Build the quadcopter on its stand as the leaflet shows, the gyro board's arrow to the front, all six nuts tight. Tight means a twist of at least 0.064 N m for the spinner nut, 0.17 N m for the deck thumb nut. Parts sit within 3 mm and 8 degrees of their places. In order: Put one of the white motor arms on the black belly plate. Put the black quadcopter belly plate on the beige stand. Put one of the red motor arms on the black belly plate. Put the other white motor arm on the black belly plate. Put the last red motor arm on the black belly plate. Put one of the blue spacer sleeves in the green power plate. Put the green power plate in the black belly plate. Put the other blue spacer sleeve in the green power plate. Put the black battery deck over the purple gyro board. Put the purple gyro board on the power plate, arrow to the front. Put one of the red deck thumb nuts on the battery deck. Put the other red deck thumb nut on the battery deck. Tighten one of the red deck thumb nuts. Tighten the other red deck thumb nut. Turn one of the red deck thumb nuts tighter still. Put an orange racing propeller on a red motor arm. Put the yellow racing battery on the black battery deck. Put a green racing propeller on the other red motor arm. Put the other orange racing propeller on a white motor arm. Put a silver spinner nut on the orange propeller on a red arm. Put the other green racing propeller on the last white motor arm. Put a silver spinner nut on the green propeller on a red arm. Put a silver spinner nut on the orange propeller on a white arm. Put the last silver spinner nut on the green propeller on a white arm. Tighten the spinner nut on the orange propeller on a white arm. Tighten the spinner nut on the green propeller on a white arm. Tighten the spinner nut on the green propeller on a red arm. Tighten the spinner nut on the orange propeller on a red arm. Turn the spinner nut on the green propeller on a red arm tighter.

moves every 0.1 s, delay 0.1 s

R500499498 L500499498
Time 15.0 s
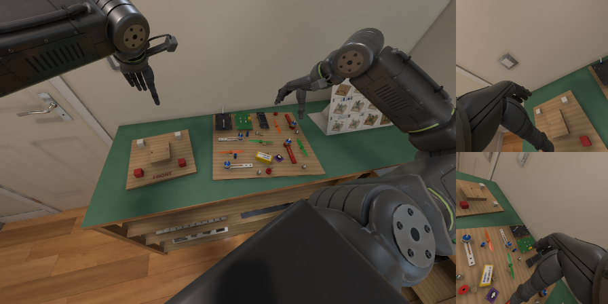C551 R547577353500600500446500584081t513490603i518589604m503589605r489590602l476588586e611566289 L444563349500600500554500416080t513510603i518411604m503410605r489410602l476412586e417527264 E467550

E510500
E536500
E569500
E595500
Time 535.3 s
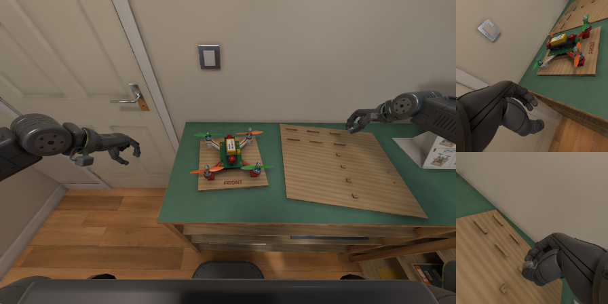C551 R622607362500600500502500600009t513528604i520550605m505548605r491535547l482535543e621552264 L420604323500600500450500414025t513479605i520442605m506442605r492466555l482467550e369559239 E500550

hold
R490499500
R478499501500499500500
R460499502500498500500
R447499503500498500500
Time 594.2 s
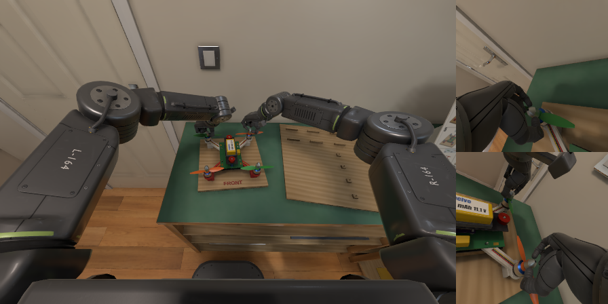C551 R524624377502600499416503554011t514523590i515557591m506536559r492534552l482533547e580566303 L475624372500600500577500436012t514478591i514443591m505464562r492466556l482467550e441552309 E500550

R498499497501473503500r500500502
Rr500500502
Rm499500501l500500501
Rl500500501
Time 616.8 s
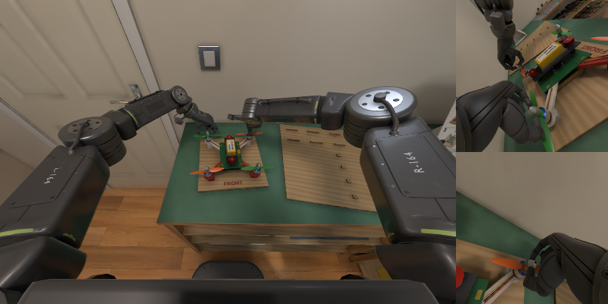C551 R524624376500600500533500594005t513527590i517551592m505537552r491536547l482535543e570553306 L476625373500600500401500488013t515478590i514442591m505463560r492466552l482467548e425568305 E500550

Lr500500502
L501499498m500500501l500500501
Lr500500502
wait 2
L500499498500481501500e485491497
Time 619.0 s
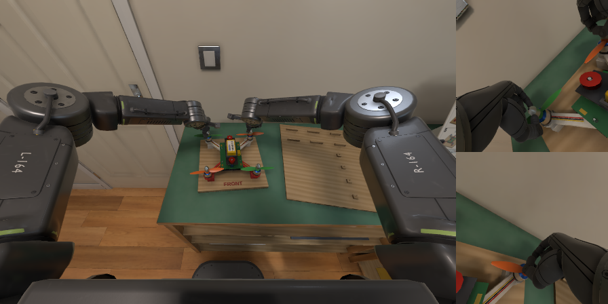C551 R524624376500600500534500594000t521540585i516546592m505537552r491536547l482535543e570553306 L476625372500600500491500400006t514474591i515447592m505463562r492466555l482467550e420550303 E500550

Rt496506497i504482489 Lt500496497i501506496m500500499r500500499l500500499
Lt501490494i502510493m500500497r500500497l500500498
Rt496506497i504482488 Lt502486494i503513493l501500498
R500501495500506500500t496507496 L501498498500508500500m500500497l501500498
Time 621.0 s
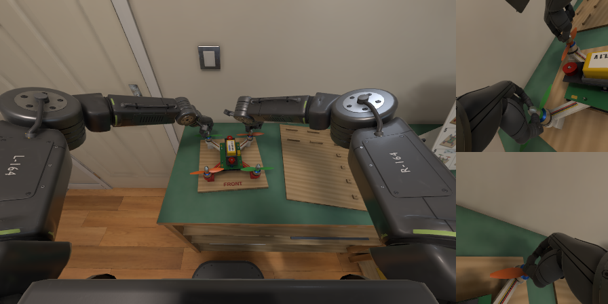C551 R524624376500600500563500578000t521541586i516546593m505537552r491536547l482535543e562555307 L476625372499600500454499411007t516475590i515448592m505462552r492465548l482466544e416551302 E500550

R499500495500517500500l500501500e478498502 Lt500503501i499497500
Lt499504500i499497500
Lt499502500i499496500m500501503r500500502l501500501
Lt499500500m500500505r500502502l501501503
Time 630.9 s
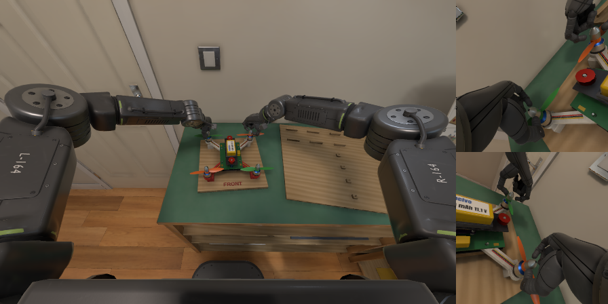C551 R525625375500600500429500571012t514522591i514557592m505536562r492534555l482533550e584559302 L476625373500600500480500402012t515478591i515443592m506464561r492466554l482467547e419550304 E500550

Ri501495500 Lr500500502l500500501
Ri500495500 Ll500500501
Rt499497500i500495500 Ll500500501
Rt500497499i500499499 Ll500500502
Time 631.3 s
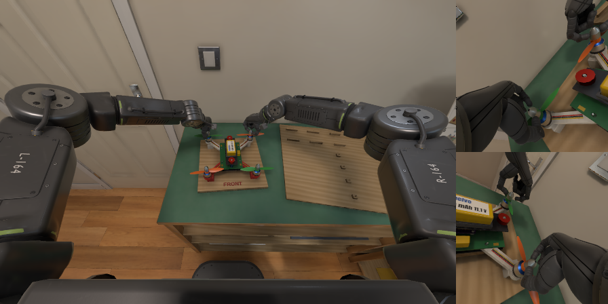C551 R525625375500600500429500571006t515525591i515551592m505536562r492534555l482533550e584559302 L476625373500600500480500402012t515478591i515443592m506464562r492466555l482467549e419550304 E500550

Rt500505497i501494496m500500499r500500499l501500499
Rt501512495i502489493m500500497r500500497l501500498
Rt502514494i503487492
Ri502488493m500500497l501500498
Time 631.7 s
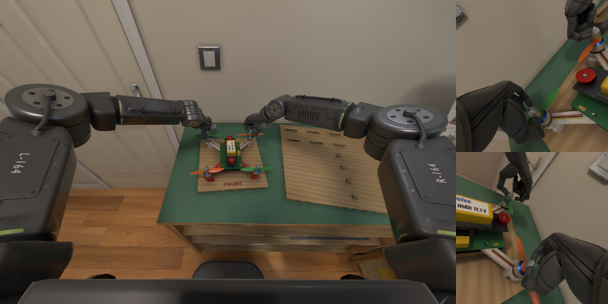C551 R525625375500600500429500571005t514526590i515550591m506537560r492534553l482533548e584559302 L476625373500600500480500402012t515478591i515443592m506464562r492466555l482467550e419550303 E500550

R500499498500502500500t502513494i503486493m500500497r500500498l500500498
R500500498500510500500t501514493i501485491r500500498e496490501
R500500498500520500500t502515492i498485490m500500497r500500498l500500498
R501500499500528500500i501484490r500500498
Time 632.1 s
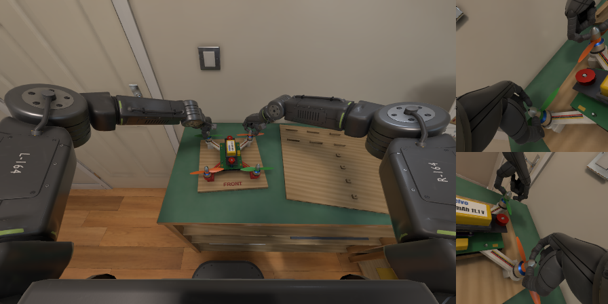C551 R525625375500600500437500578004t513526590i517550592m506537557r492533551l482533546e583555302 L476625373500600500480500402012t515478591i515443592m506464562r492466555l482467550e419550304 E500550

R501500499500529500500t504515492m500500498r500500498l500501498 L500500499
R500500498500521500500m500500498r500500498
hold
Rt506516492m500501498r500501498l500501498
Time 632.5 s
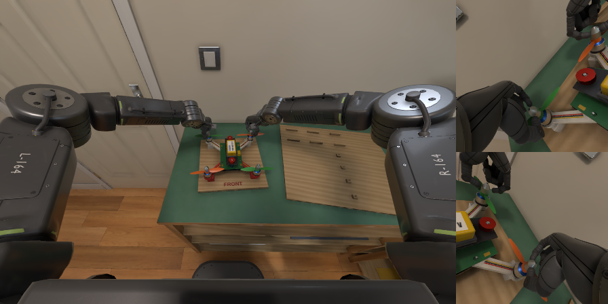C551 R525625375500600500460500592004t511526590i516550592m506537554r492533549l482534544e581550303 L476625373500600500480500402012t515478591i515443592m506464562r492466555l482467550e419550304 E500550

hold
R501500499500501500500
hold
Rt507516491r500501500
R501500499500502500500
R501500499500507500500
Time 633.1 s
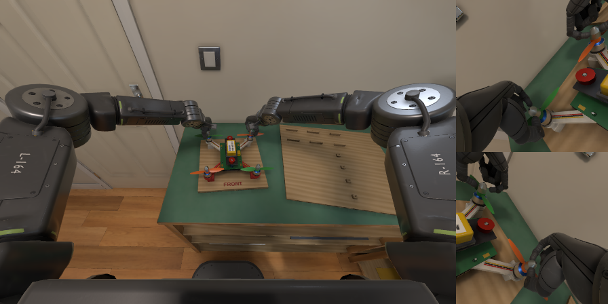C551 R525625375500600500461500592005t511526590i516550592m506538553r492535547l482535543e581550303 L476625373500600500480500402012t515478591i515443592m506464562r492466555l482467550e419550304 E500550

R501500499500513500500
R501500498500518500500t508516491r499501499
R502500498500519500500
R501500499500514500500
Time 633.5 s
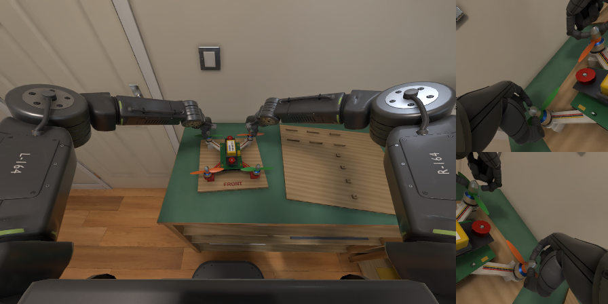C551 R525625375500600500475500597005t511526590i516550592m506538553r492536547l482535543e579549303 L476625373500600500480500402012t515478591i515443592m506464562r492466555l482467550e419550304 E500550

R502500499
hold
hold
hold
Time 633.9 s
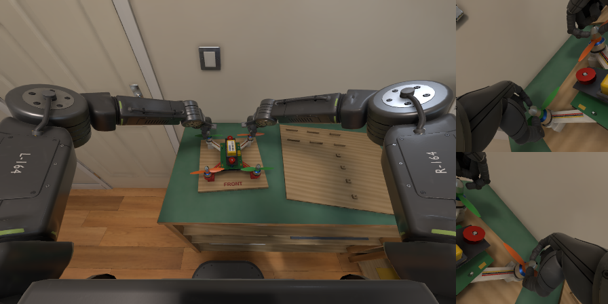C551 R525625375500600500483500599005t513526590i516550592m506538553r491536547l482535543e578549304 L476625373500600500480500402012t515478591i515443592m506464562r492466555l482467550e419550304 E500550

R501499499
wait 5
Rt506516491
hold
Rt502511494i501489493
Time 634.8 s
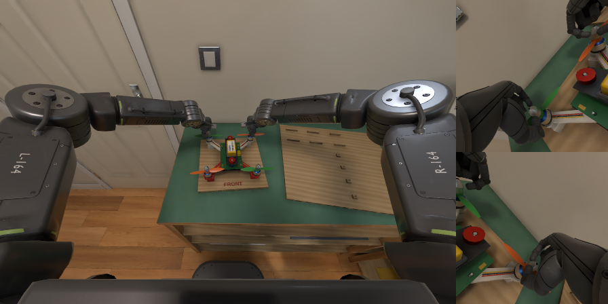C551 R525625375500600500484500599004t518527590i516549592m506538553r491536547l482535543e578549303 L476625373500600500480500402012t515478591i515443592m506464562r492466555l482467550e419550303 E500550

R502500498t497503499i500497499
R503500498500499500500t496498500i501501500
Rt496497500i501502500
R503500499500498500500t497497500i500503500
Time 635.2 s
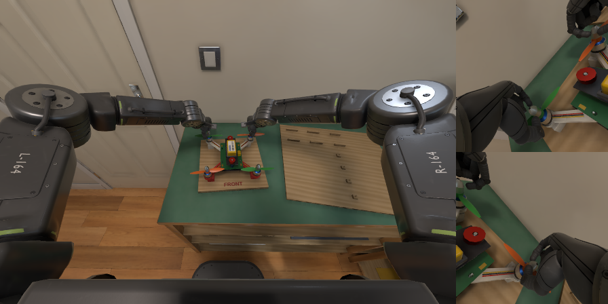C551 R525625375500600500483500599007t514525590i516551592m506538553r491536547l482535543e578549303 L476625373500600500480500402012t515478591i515443592m506464562r492466555l482467550e419550304 E500550

Rt499497500i500503500
Rt500496501i500506500m500500502r500500501l500500501
Ri499505500m500500505r500499503l500499503
Rt500499501m500498506
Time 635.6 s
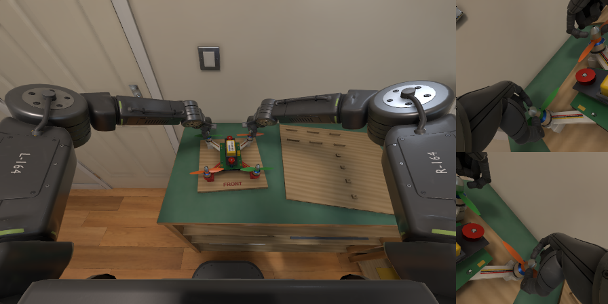C551 R525625375500600500482500598013t514521591i516556592m506537555r491535548l481535544e578549303 L476625373500600500480500402012t515478591i515443592m506464562r492466555l482467550e419550304 E500550

Rt500501500m500499506r500499505l501499504
Ri499500500m500500505l500500503
Rr500500503
R500500498500498500500r500500502l500500501 L501499498500497500500
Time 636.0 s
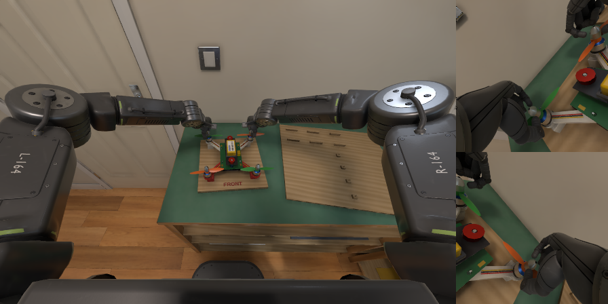C551 R525625375500600500482500598012t514522591i514557592m506537561r491535553l481534548e578549303 L476625373500600500480500402012t515478591i515443592m506464562r492466555l482467550e419550304 E500550

R500500498500488500500r500500502l500500501 L501499497500484500500
R500500498500478500500 L501500497500470500500
R500499499500470501500l501500501 L501500498500460500500e525502508
R500499500500468501500r500499501 L500499498500456500500
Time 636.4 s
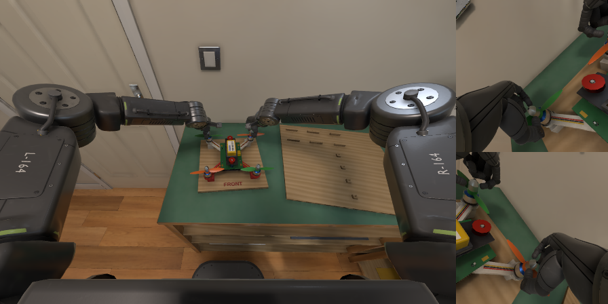C551 R525625375501600499461501592012t514522591i514557592m506537562r491534555l481534549e581550303 L476625372501600500508500400012t515478591i515443592m506464562r492466555l482467550e423551305 E500550

R500499500501467501500 L500498498500456501500
R500499500501470501500l500499501 L500499498500459501500
R500499499501479500500 L500499498500472501500
hold
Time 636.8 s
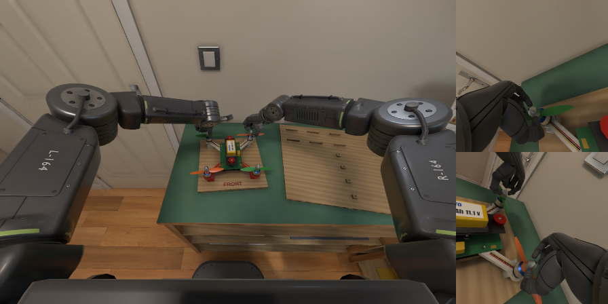C551 R525625375500600500432500573012t514522591i514557592m506537562r491533555l482533550e583557302 L476625372501600500553500415012t515478591i515443592m506464562r492466555l482467550e432553307 E500550

R500499498500496500500
R499499498
hold
hold
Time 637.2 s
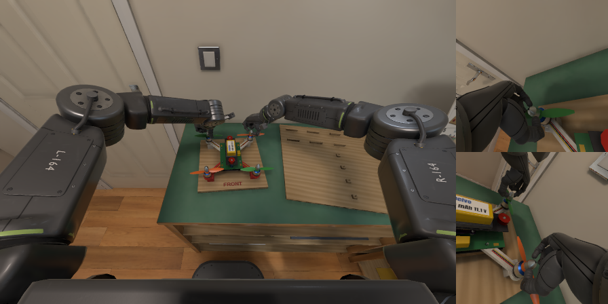C551 R525625375500600500429500571012t514522591i514557592m506537562r491533555l482533550e583558302 L476625372500600500556500417012t515478591i515443592m506464562r492466555l482467550e433553308 E500550

hold
R500499498 L500500499
Rt500502500i500497500 L500500500501499500500t500497500i500503500
Rt501505500i501495500 Lt500495500i500505500
Ri501495500 Li500505500
Ri501494500 L499499499500500500500i501505500
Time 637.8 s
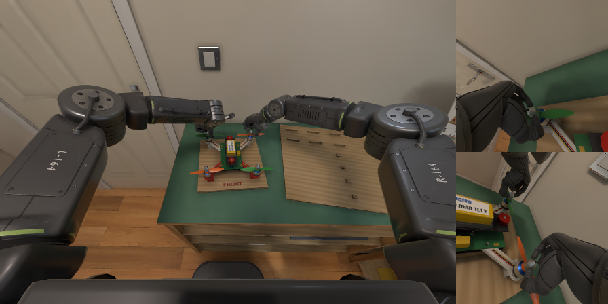C551 R525625375500600500430500571007t514525591i515553592m506537562r491533555l482533550e584558302 L476625373500600501557501418007t515475591i515447592m506464562r492466555l482467550e434553308 E500550

Rt500497500i500495500 Lt500502500i501505500
Rt500499499i500498499 Lt500500498i501503498
Rt500504497i501495496m500500499r500501498l501500499 Lt500494497i501506496m500500498r500500498l501500498
Rt501510496i502491494m500500497r500500497l501500498 Lt501488495i502509494m500500497
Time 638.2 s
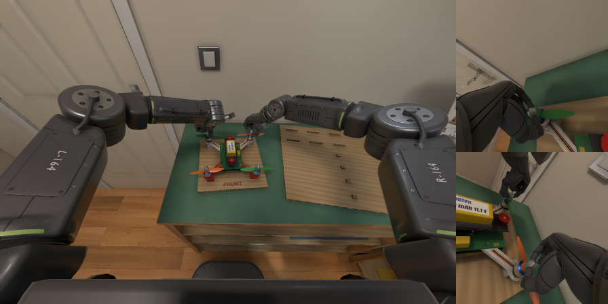C551 R525625375500600500430500571007t514524591i515551592m506537562r491533555l482533550e584558302 L476625373500600500557500418007t515476590i516450592m506464562r492466555l482467550e434553308 E500550

Rt501511495i502490494 L500499498t501488495r500500497
Rt501511495i502489494m500500497r500500498l501500498 Lt501488495i502511495m500500497l501500498
R499498499m500500497r500500498l501500498 L499499498t500492496i500508496m500500497r500500498
R498499499r500500498 Lt500495498i499505498r500500498l500500498
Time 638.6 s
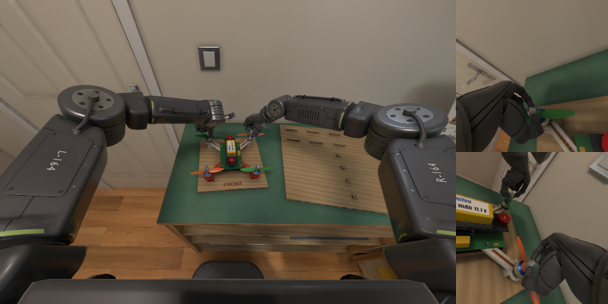C551 R525625375500600500430500571005t514526590i515550591m506537558r492534552l483533547e584558302 L476625373500600501557500418005t515474590i518450592m506464557r492466552l483467547e434553308 E500550

R498499500m500500497r500500498l500500498 Lm500500497r500500498l500500498
R498499500 L499499497t501494498i500506497r500500498
R498499500m500500498r500500498l500500498 L498500497t501493497i501507496m500500498r500500498l500500498
R498499500t501512495m500500498r500501498 L498500497t501492496i501509495m500499498r500500498e502497500
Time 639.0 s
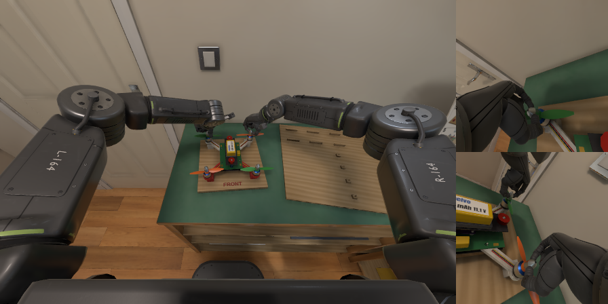C551 R524625375500600500429500571005t515525590i515550591m506537555r492533550l482533545e583558302 L476625372500600501557500418005t515474590i515449592m506464555r492467550l482467545e433553308 E500550

R498499500 Lt501493497i501508496r500499498l500499498e502498500
R498499500 L499499497t500492497
R498499500 Lt501491497i502510495m500499499
R498499500m500501499r500501499l500501499 Lt501490496i502511494r499499499l500499499
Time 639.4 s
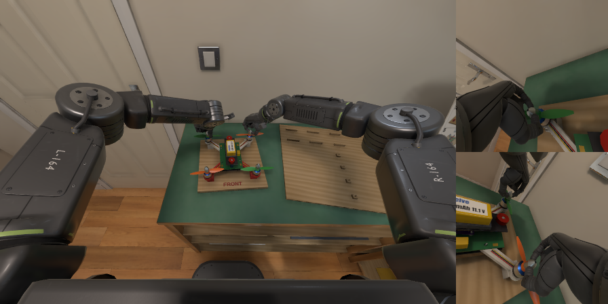C551 R524625376500600500430500571005t515525590i515549591m506537553r492534549l482533544e582558302 L475625372500600500557500418005t515474590i515449592m506463553r492466548l482466543e433552308 E500550

Lt501489495i502512493
Lt501490495i502511493
Lt501491496i502510494r500499499l500499500
Rt501512494i502489495r500501499l500501500 Lt501490495i502511493
Lt501489495i503512493
Lr500499500
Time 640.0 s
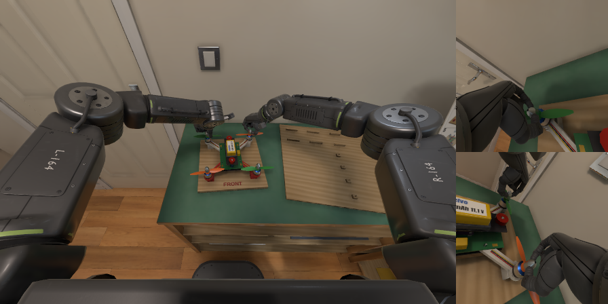C551 R524625376500600500430500571006t515525591i516549592m506538553r492536547l482534543e582559302 L475625372500600500557500418006t515474590i516449592m506462552r492464547l482465543e433552308 E500550

Lt500492496i501510494
R498499499 Lt501494498i497507496
R498499500
Lt503492497i501509495
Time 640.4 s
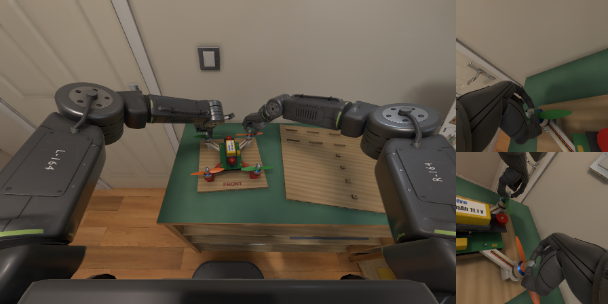C551 R523625376500600500430500571006t515525591i516549592m506538553r492536547l482535543e582558302 L476625372500600500556500417005t515474591i516450592m506462552r492464547l482465543e433552308 E500550

R498499500 L499500497t502492496i501510494
Lt501491495i501511493
Lt500490495i501512493
hold
Lt500491496
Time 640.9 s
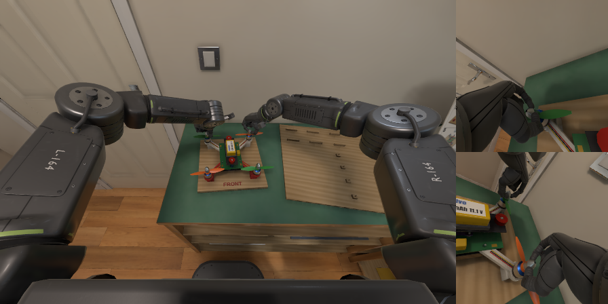C551 R523625376500600500429500571006t515525591i516549592m506538553r492536547l482535543e582559303 L476625372500600501557501418004t517472590i517450592m506462552r492464547l482465543e433552308 E500550

hold
hold
hold
R498499500
R497499500
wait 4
R499500499
R500500498 Lt500494497i499511494
Lt500498499i499503498
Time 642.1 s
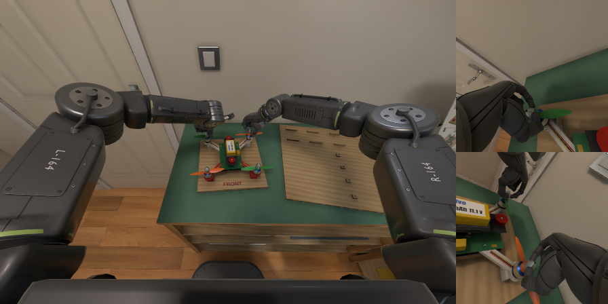C551 R523625376500600500429500571006t515525591i516549592m506538553r492536547l482535543e581559303 L476625372500600501557500418003t517472590i517450592m506462552r492464547l482465543e433552308 E500550

Lt500501500i501500500
Lt500502500i502499500
Lt500503500i501498500
Lt500503500i501497500
